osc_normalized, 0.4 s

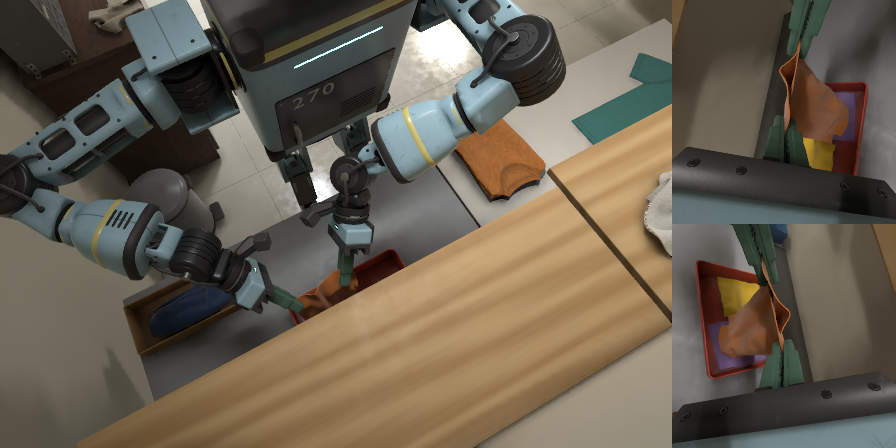R 419 -270 266, 59 50 -63, 73 0 69, 3. L 419 -165 264, 60 -46 -65, -73 1 -68, 3. Base. Camera 610 -234 1045, -35 13 -93, 47 88 -6

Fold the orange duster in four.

[0.139, 0.002, -0.074, 0.002, -0.169, 0.004, 0.94, 0.140, 0.002, -0.073, 0.005, -0.172, -0.002, 0.94, 0.000, 0.000, 0.000]
